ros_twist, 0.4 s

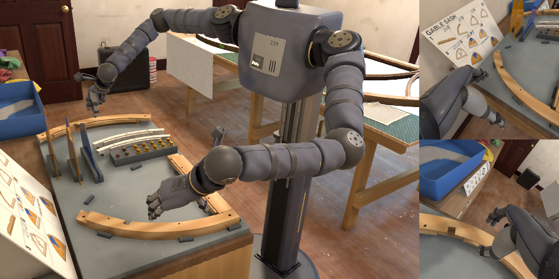R 419 -633 87, 17 -4 -98, -23 -97 0, 55, tips 15 12 124, 24 81 125, 7 82 125, -10 40 66, -22 39 59. L 611 197 194, -31 -22 -93, -66 75 4, 96, tips 15 12 123, 21 -106 124, 4 -106 125, -13 -107 122, -28 -104 102. Base. Camera 1056 768 761, -60 -65 -47, -75 66 3

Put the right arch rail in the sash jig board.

right_twist: {linear: {x: 0.000, y: 0.001, z: -0.010}, angular: {x: 0.00, y: 0.00, z: 0.00}}
right_gripper: {position: 0.054}
right_thumb: {thumb_x: 0.000, thumb_y: 0.000, thumb_z: 0.000}
right_index: {index_x: 0.000, index_y: 0.000, index_z: 0.000}
right_middle: {middle_x: 0.000, middle_y: 0.000, middle_z: 0.000}
right_ring: {ring_x: 0.000, ring_y: 0.000, ring_z: 0.000}
right_little: {little_x: 0.000, little_y: 0.000, little_z: 0.000}
left_twist: {linear: {x: 0.000, y: 0.000, z: 0.000}, angular: {x: 0.00, y: 0.00, z: 0.00}}
left_gripper: {position: 0.096}
left_thumb: {thumb_x: 0.000, thumb_y: 0.000, thumb_z: 0.000}
left_index: {index_x: 0.000, index_y: 0.000, index_z: 0.000}
left_middle: {middle_x: 0.000, middle_y: 0.000, middle_z: 0.000}
left_ring: {ring_x: 0.000, ring_y: 0.000, ring_z: 0.000}
left_little: {little_x: 0.000, little_y: 0.000, little_z: 0.000}
cmd_vel: {linear: {x: 0.000, y: 0.000}, angular: {z: 0.000}}
